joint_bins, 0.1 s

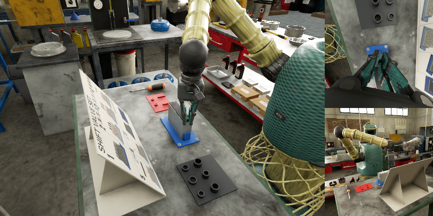R joints 136 23 57 107 -50 -69 -8, 648 16 122, 0 3 -100, 95 -30 -1, 9. Torso joints 482. Camera 876 511 554, -21 -78 -59, -97 26 1

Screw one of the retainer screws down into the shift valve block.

135 124 118 128 135 135 168 0 128
